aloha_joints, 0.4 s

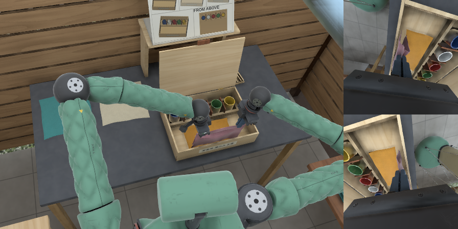R joints 97 95 -93 135 -79 85 -47, 471 -450 178, 1 21 -98, -100 5 0, 2. L joints 115 3 -107 116 -76 54 14, 481 -262 178, -1 -21 -98, 100 -5 0, 2. Torso joints 582. Base. Camera -148 207 1450, 50 -24 -83, -34 -94 7
[2.009, 0.060, -1.868, 2.025, -1.321, 0.950, 0.239, 0.02, 1.696, 1.656, -1.616, 2.359, -1.373, 1.492, -0.816, 0.02, 0.582, 0.000, 0.000, 0.000]

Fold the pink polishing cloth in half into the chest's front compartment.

[1.986, 0.045, -1.899, 2.031, -1.367, 0.924, 0.266, 0.01, 1.653, 1.663, -1.640, 2.367, -1.420, 1.445, -0.825, 0.02, 0.583, 0.000, 0.000, 0.000]
